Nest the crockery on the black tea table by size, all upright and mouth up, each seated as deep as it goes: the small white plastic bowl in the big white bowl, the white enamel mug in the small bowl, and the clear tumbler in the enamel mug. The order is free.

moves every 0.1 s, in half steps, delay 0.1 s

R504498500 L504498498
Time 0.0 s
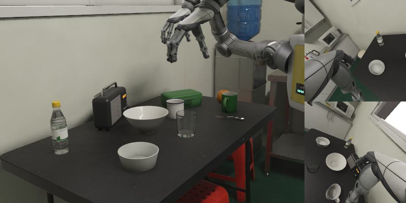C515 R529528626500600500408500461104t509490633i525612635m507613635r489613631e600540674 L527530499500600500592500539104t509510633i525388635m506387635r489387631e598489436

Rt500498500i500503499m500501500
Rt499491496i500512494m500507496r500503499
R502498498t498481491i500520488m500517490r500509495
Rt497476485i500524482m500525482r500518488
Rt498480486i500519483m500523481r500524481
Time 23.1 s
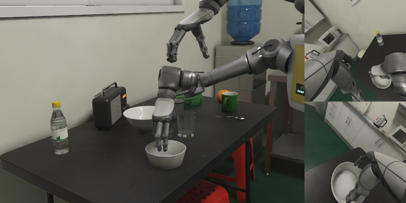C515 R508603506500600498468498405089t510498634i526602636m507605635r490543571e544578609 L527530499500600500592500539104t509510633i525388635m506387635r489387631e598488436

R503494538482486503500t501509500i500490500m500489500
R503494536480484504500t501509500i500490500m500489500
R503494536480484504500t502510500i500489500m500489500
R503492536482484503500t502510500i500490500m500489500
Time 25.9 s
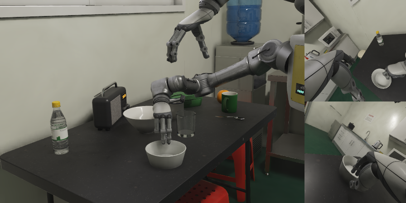C515 R508610523498594466495466406022t515530634i526568636m506568635r489543572e560584633 L527530499500600500592500539104t509510633i525388635m506387635r489387631e598488436

Rt501504500i500495500m500495500
Rt501504500i500495500m500495500
Rt501504500i500494500m500495500
Rt501504500i500494500m500495500
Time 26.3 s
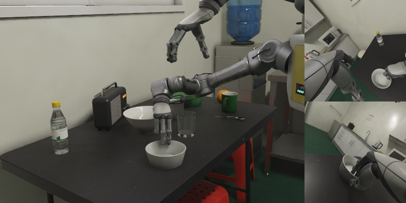C515 R509610523498594466495466406011t516535634i526562636m506562635r489543572e560585633 L527530499500600500592500539104t509510633i525388635m506387635r489387631e598488436

Rt501504501i500494500m500495500
Rt501504501m500495500
Rt501504500
Ri499497499m500499499
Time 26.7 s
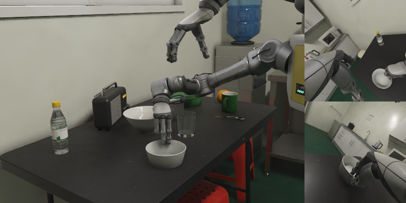C515 R508610523498594466495466406002t516539635i526557636m506556636r489543572e560585633 L527530499500600500592500539104t509510633i525388635m506387635r489387631e598488436

Rt501510496i498494497m500497497r500500498
Rt502516494i497491496m500494496r500500497
Rt502518493i498490496m500493496r500500497
Rt501517494r500500497
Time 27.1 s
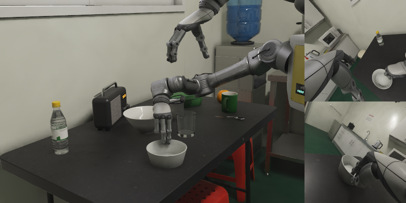C515 R508610523498594466495466406000t517541634i525556635m507556634r489543569e560585633 L527530499500600500592500539104t509510633i525388635m506387635r489387631e598488436

R502492500t501516495r500500497
R502484500498500500500t501516495r500500497
R502470500494500500500t501516494i497492497r500500497
R504462500492500501500t501516494r500501497
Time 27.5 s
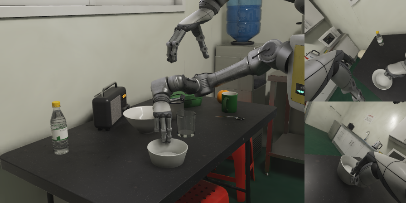C515 R508608523498594465495465406000t517541634i527555635m507556635r489543566e560584633 L527530499500600500592500539104t509510633i525388635m506387635r489387631e598488436

R504462500494500500500t501516494r500501497
R502470500496500500500t501516494i497491496r500501497
R502482500t501516494
Rt501516494r500501498
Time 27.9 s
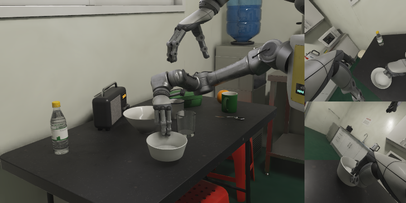C515 R508602523498592462495462408000t517541634i526555636m507556635r489545562e559582634 L527530499500600500592500539104t509510633i525388635m506387635r489387631e598488436

Rt501516494
Rt501516494r500502499
R504496498t501516494
R502484500t501516494
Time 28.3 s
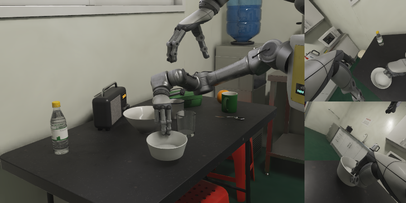C515 R508601523498592461495461408000t517541634i526555636m507556635r489546560e559582634 L527530499500600500592500539104t509510633i525388635m506387635r489387631e598488436

R502468504t501516494
R498446522498504500500t501516494
R493430543498506500500t501516494
R489432569498506500500t501516494
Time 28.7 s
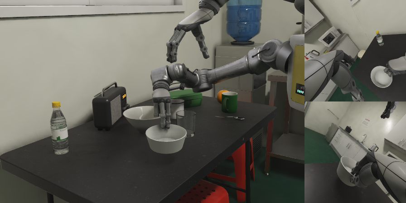C515 R508596525497592461494461408000t517541634i526556636m507556635r489547560e559579636 L526530499500600500592500539104t509510633i525388635m506387635r489387631e598488436

R485444589496508500500t501516494
R482464604496510498500t501516494
R480476608498510498500t501516494
R478486610498508498500t501516494
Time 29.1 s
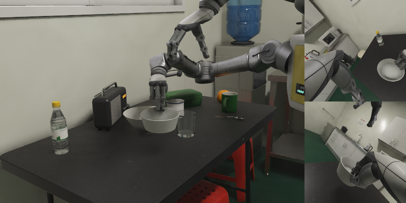C515 R504584545495591459488459410000t517541634i526556636m507556635r489547560e565571647 L527530499500600500592500539104t509510633i525388635m506387635r489387631e598488436

R478492610498508500500t501516495
R478498612498508500500t501516495
R478500612498510500500t501516494
R478502612498510498500t501516494
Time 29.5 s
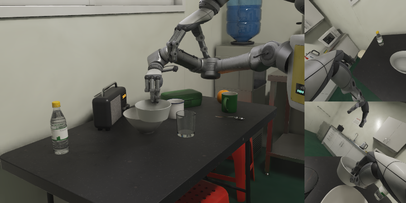C515 R500582565492590458483457411000t517541634i526556636m507556635r489547560e575568657 L527530499500600500592500539104t509510633i525388635m506387635r489387631e598488436

R478504612498510498500t501516494e530494522
R480506606498508500500t501516494e523496516
R483508596t501516494e515500509
R489510569t501516494
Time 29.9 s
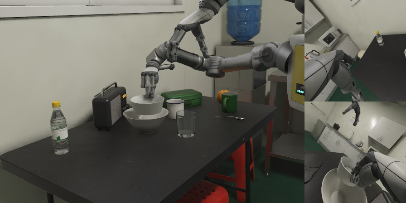C515 R495583590489589456477455414000t517541634i526556636m507556635r489547560e583567662 L527530499500600500592500539104t509510633i525388635m506387635r489387631e598488436

R493512543t501516494
R497508518t501516494
R500502506t501516494
Rt501516494
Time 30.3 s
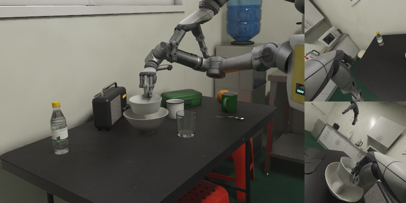C515 R493585598490589456477455414000t517541634i526556636m507556635r489547560e584568663 L527530499500600500592500539104t509510633i525388635m506387635r489387631e598488436

Rt501516494
R502500500500502500500t501516494
R502508498t501516494
R504520498502500500500t501516494
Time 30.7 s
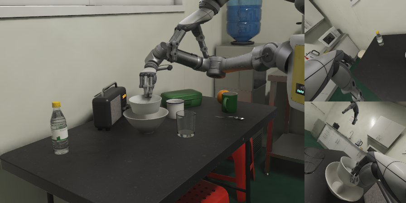C515 R493586598489589456476455414000t517541634i526556636m507556635r489547560e584568663 L527530499500600500592500539104t509510633i525388635m506387635r489387631e598488436

R504538498t501516494
R502552500502500500500t501516494
R502550498t501516494i498491497
R502536500502500500500t501516494
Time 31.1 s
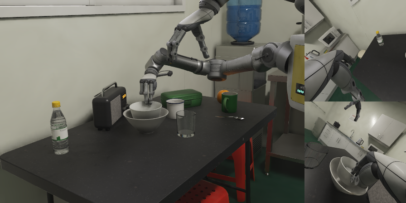C515 R493595598490590457476456413000t517541634i526556636m507556635r489547560e585571662 L527530499500600500592500539104t509510633i525388635m506387635r489387631e598488436

R502522500t501516494
R504512498t501512496i498493498m499495498
Rt500504499i499498499m500498499
Rt500499500i500501500m500500499
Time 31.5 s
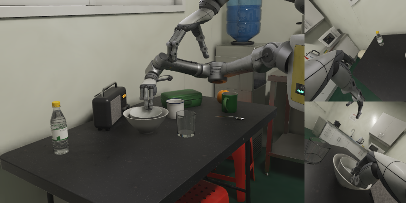C515 R493600598490590458476457413000t517541634i527556636m507556635r489547560e585574661 L527530499500600500592500539104t509510633i525388635m506387635r489387631e598488436

R502496500i500502500m500501500
Rt500501499i501506501
Rt500501499i500502499m500502500
Rt500499499i499501498m500504500
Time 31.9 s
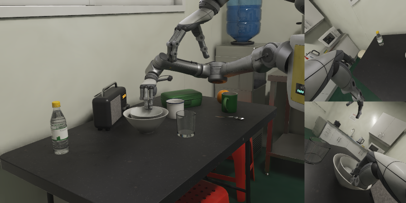C515 R493600598490590458476457413002t516538634i526556636m507557635r489547560e585575661 L527530499500600500592500539104t509510633i525388635m506387635r489387631e598488436

Rt499495500i500508498m500508500r500499503
Rt499493500i500514500r500499505
Rt499493500i500512500r500499506
Rt499493501i500504501r500499506
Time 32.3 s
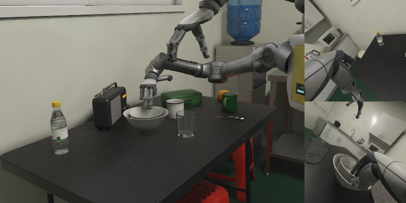C515 R493599598490590458476457413014t516536634i526566635m507565635r489546564e585574661 L527530499500600500592500539104t509510633i525388635m506387635r489387631e598488436

Ri500498501r500499505
R502494500t499495501r500498504
Ri500498500
R502490498m499500500r500499502
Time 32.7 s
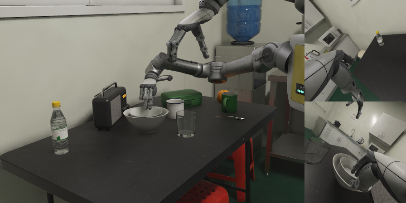C515 R493599598490590458476457413018t515532634i526566636m507565635r489544570e585574661 L527530499500600500592500539104t509510633i525388635m506387635r489387631e598488436

R504488502t500498500
R504484504t500498501e498488504
R511480509
R519476515500502500500t499496500i500504500m500504500
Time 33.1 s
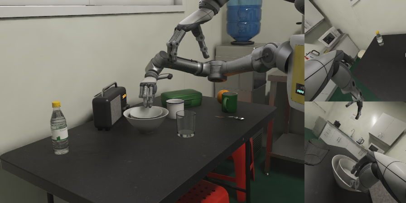C515 R493597598490590458476457413019t515530634i526566636m507565635r489543571e585573662 L527530499500600500592500539104t509510633i525388635m506387635r489387631e598488436

R536476529508510495500t499495500i500507500m500508501
R551480542514518493500t499493500i500510500m500511501
R560484548519524491500t498490500i500511500m500511500
R560492548523526488500t498490500i500511500m500511500
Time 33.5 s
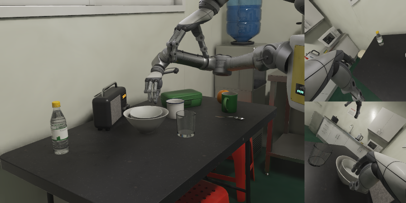C515 R499593604490592463469462413031t514526635i526572636m507573636r489543572e593567668 L526530499500600500592500539104t509510633i525388635m506387635r489387631e598488436

R557496544525526486500i500509500m500509500
R557498544525528486500
R555498544523528488500t500500499
R558500546523528488500e556456518
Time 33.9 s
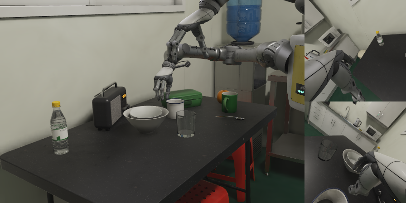C515 R511593615493598481449480416052t513516635i526584636m507584636r489543572e607554676 L527530499500600500592500539104t509510633i525388635m506387635r489387631e598489436

R558502548523526488500e553468514
R556502546521524488500
R545502539514514493500
R532502528
